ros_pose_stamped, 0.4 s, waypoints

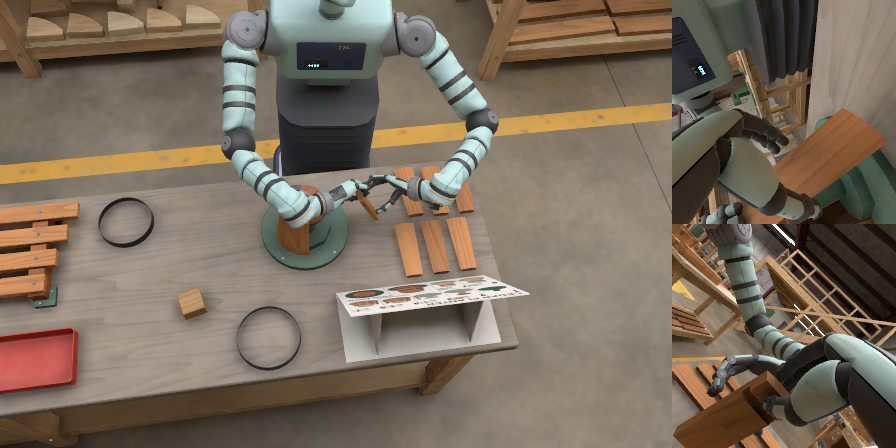R 499 68 1010, -24 55 -80, -34 72 60, 11, tips 13 27 104, 18 51 105, 4 51 105. L 480 111 949, 35 -77 -54, 91 41 0, 61, tips 13 -3 105, 17 -76 106, 3 -77 105. Base. Camera 1271 -78 2381, -45 5 -89, 3 100 4
right_pose: {position: {x: 0.4986, y: 0.0677, z: 1.0104}, orientation: {x: 0.206, y: -0.926, z: -0.312, w: 0.061}}
right_gripper: {position: 0.0110}
right_thumb: {thumb_x: 0.0131, thumb_y: 0.0274, thumb_z: 0.1043}
right_index: {index_x: 0.0180, index_y: 0.0514, index_z: 0.1048}
right_middle: {middle_x: 0.0039, middle_y: 0.0506, middle_z: 0.1053}
left_pose: {position: {x: 0.4798, y: 0.1112, z: 0.9495}, orientation: {x: 0.477, y: 0.737, z: -0.258, w: 0.402}}
left_gripper: {position: 0.0612}
left_thumb: {thumb_x: 0.0129, thumb_y: -0.0026, thumb_z: 0.1048}
left_index: {index_x: 0.0175, index_y: -0.0762, index_z: 0.1055}
left_middle: {middle_x: 0.0035, middle_y: -0.0765, middle_z: 0.1049}
base: {forward: 0.0000, left: 0.0000, turn_left: 0.000}

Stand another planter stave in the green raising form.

right_pose: {position: {x: 0.5063, y: 0.0652, z: 1.0122}, orientation: {x: 0.170, y: -0.935, z: -0.306, w: 0.051}}
right_gripper: {position: 0.0000}
right_thumb: {thumb_x: 0.0142, thumb_y: 0.0428, thumb_z: 0.0991}
right_index: {index_x: 0.0174, index_y: 0.0429, index_z: 0.1020}
right_middle: {middle_x: 0.0037, middle_y: 0.0444, middle_z: 0.1029}
left_pose: {position: {x: 0.4784, y: 0.1391, z: 0.9595}, orientation: {x: 0.437, y: 0.783, z: -0.241, w: 0.372}}
left_thumb: {thumb_x: 0.0130, thumb_y: -0.0030, thumb_z: 0.1048}
left_index: {index_x: 0.0174, index_y: -0.0759, index_z: 0.1054}
left_middle: {middle_x: 0.0035, middle_y: -0.0773, middle_z: 0.1050}
base: {forward: -0.0001, left: 0.0001, turn_left: 0.000}
